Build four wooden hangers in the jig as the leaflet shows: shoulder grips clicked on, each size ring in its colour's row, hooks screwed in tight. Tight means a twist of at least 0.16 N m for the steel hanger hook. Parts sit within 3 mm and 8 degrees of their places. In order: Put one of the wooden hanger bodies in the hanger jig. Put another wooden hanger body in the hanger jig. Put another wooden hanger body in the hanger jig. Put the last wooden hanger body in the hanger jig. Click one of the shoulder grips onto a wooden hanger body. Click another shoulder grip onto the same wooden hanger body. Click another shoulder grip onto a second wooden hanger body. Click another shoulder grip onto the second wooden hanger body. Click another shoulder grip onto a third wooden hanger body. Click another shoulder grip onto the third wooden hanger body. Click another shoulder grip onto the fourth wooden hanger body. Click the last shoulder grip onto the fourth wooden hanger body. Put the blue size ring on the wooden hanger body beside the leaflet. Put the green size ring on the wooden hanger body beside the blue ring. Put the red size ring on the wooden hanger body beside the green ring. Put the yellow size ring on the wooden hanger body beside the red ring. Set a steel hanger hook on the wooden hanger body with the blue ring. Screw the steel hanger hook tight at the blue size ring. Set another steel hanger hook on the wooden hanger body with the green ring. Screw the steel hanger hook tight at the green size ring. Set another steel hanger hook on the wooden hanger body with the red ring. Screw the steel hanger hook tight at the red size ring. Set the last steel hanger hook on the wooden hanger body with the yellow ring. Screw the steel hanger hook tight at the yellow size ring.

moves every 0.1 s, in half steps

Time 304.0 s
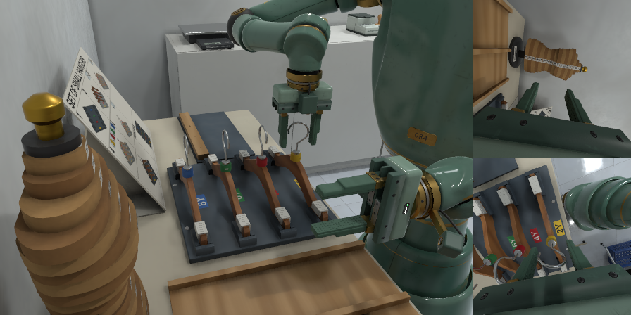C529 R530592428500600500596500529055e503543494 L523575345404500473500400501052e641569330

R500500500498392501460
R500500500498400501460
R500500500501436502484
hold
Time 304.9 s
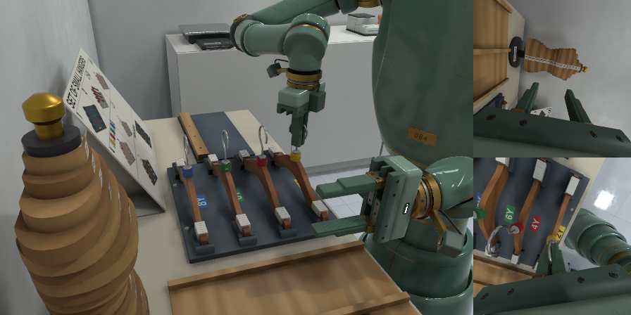C529 R530592428500600500567500574003e505547495 L523575345404500473500400501052e641569330

R500500500500592500500
R500500500500606500500
R500500500500606500500
R500500500500606500500e495490498
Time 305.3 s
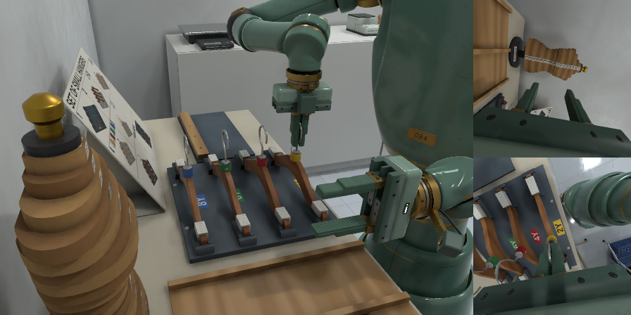C529 R530592428500600499599500513003e503543495 L523575345404500473500400501052e641569330

R500500500500608500500
R501500502500608500500
R501500502500608500500
R503500501500608500500
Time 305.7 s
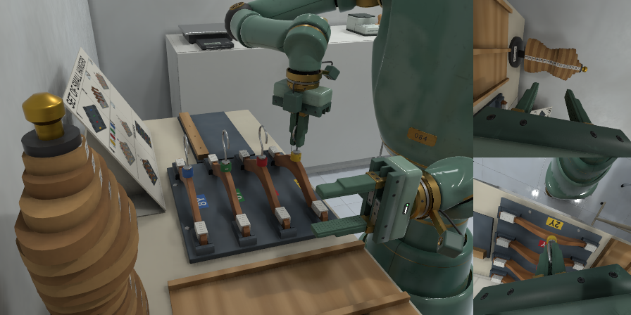C529 R530592428499600499570500428003e502540494 L523575345404500473500400501052e641569330

R502500499499606498500
R502500499499608498500e497492499
R502500499499608498500
R502500499499608498500
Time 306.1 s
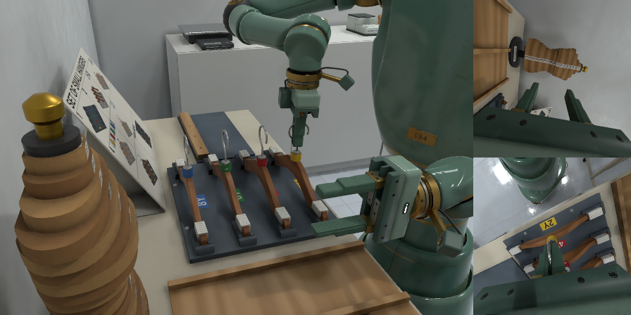C529 R529592428499600500504500400003e501537494 L523575345404500473500400501052e641569330

R502500499499606498500
R502500499499608498500
R501500497497604499500
R503500497497586499500
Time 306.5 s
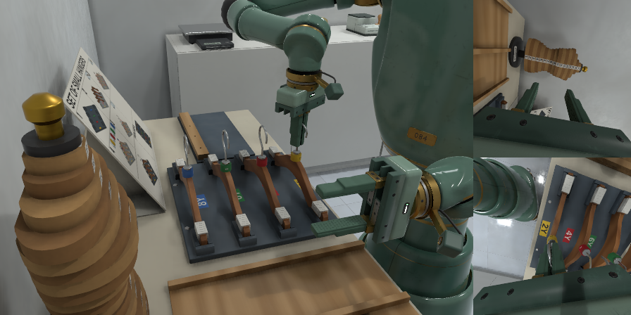C529 R530592428499600500425500434003e500534493 L523575345404500473500400501052e641569330

R501500497498562501500
R501500497498548501500
R500500496497540499500
R500500496497534499500
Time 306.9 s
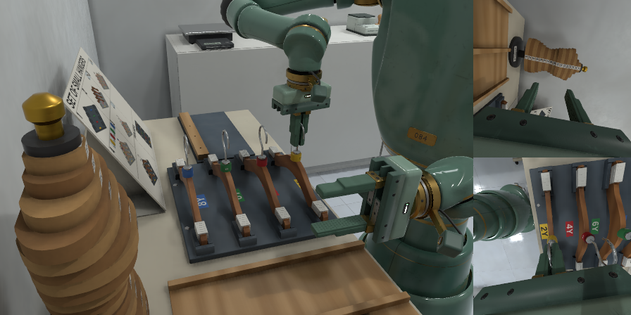C529 R530592428500600500407500464003e499532493 L523575346404500473500400501052e641569330

R500500496498528501500e502506499
R500500496498516501500
hold
hold
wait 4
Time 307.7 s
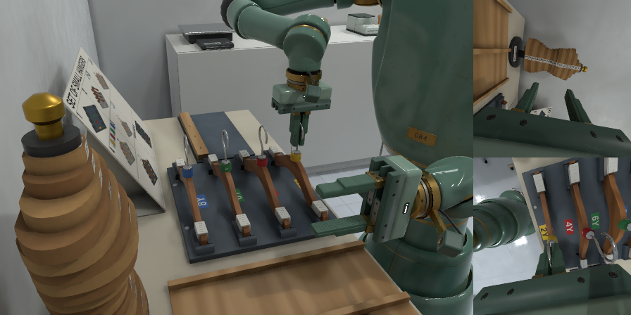C529 R530592428500600500404500473003e499533493 L523575346404500473500400501052e641569330

R501500497498500501527
hold
R500498500
R499494503
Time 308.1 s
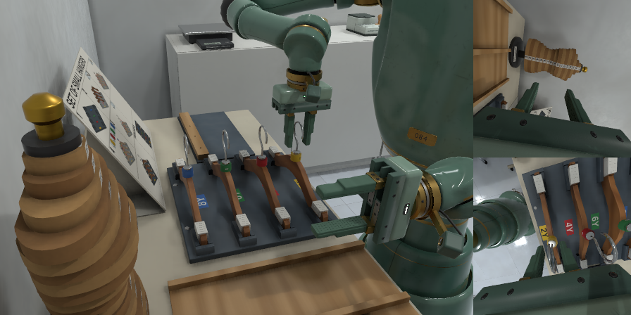C529 R530592428499600500404500473030e499533493 L523575345404500473500400501052e641569330

R499492503
R500486500
R502464499
R502440499
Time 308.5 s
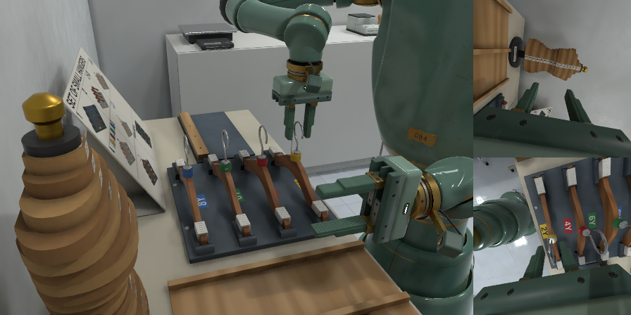C529 R530586428499600499404499473030e499530493 L523575345404500473500400501052e641569330

R494428505
R483432516
R462452537
R440470556
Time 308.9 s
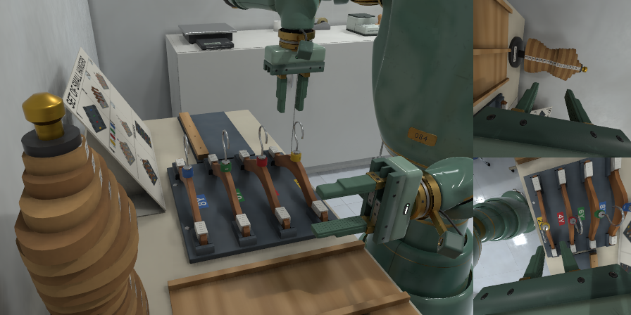C529 R523573434499600499404499473030e498520500 L523575345404500473500400501052e641569330

R429482566
R424484570
R426486569
R424486570
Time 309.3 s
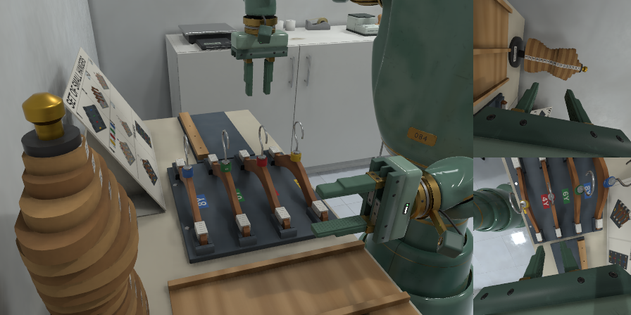C529 R509570447500600499404499473030e506518520 L523575345404500473500400501052e641569330

R424486570
R423486571
R424486570
R428486568
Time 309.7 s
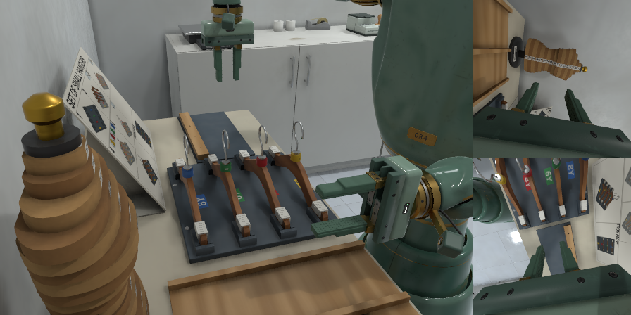C529 R490567465500600499404500473030e514515532 L523575345404500473500400501052e641569330

R442488555
R460492538
R478496519
hold
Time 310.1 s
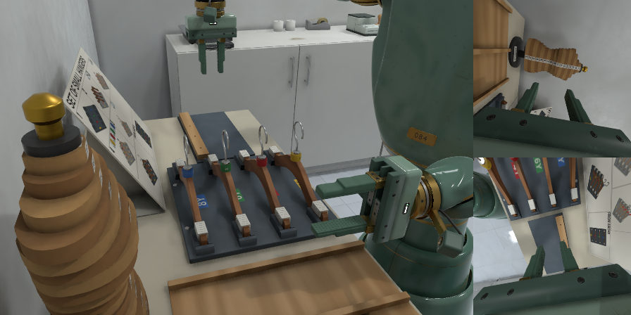C529 R482565472500600499404499473030e517515536 L523575345404500473500400501052e641569330

hold
hold
hold
hold
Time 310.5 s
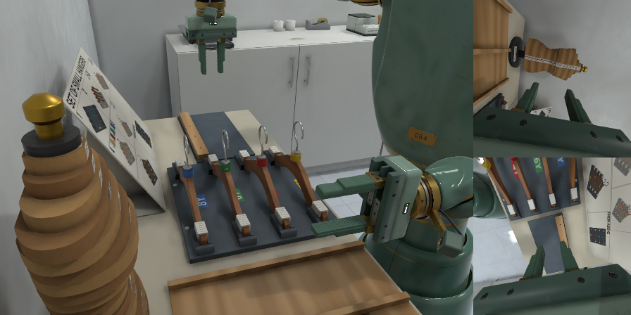C529 R482565472499600499404499473030e517515536 L523575345404500473500400501052e641569330

hold
hold
hold
hold
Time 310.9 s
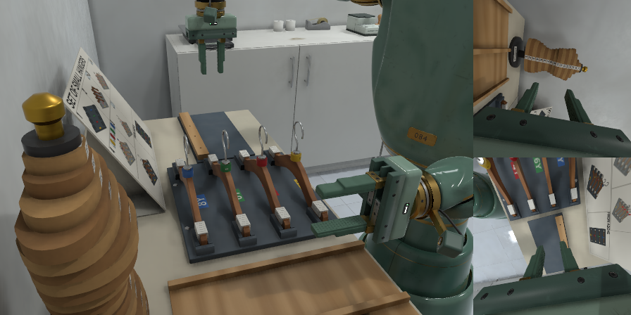C529 R482565472499600500404499473030e517515536 L523575345404500473500400501052e641569330

done
